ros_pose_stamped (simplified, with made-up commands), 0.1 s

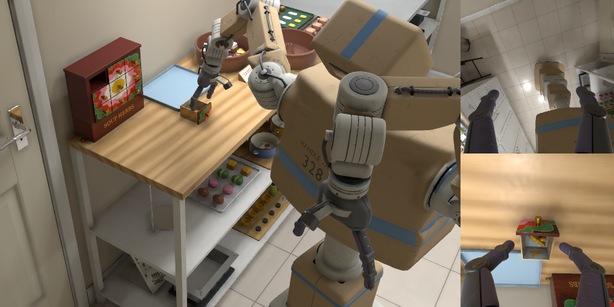R -143 -740 72, 6 -25 -97, 97 24 0, 76, tips 0 -47 146, 0 46 146. L 364 187 458, 0 0 -100, 0 -100 0, 126, tips 0 75 146, 0 -74 147. Base. Camera 927 516 1158, -55 -56 -62, -74 68 4
right_pose: {position: {x: -0.1434, y: -0.7400, z: 0.0724}, orientation: {x: 0.609, y: 0.782, z: -0.080, w: 0.103}}
right_gripper: {position: 0.0761}
right_thumb: {thumb_x: 0.0000, thumb_y: -0.0471, thumb_z: 0.1460}
right_index: {index_x: 0.0000, index_y: 0.0456, index_z: 0.1465}
left_pose: {position: {x: 0.3639, y: 0.1872, z: 0.4576}, orientation: {x: -1.000, y: 0.000, z: 0.001, w: 0.000}}
left_gripper: {position: 0.1261}
left_thumb: {thumb_x: 0.0000, thumb_y: 0.0745, thumb_z: 0.1460}
left_index: {index_x: 0.0000, index_y: -0.0741, index_z: 0.1465}
base: {forward: 0.0000, left: 0.0000, turn_left: 0.000}

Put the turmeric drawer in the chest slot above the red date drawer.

right_pose: {position: {x: -0.1427, y: -0.7402, z: 0.0491}, orientation: {x: 0.610, y: 0.782, z: -0.081, w: 0.103}}
right_gripper: {position: 0.0762}
right_thumb: {thumb_x: 0.0000, thumb_y: -0.0472, thumb_z: 0.1460}
right_index: {index_x: 0.0000, index_y: 0.0460, index_z: 0.1465}
left_pose: {position: {x: 0.3640, y: 0.1870, z: 0.4576}, orientation: {x: -1.000, y: 0.000, z: 0.001, w: 0.001}}
base: {forward: 0.0000, left: 0.0001, turn_left: 0.000}
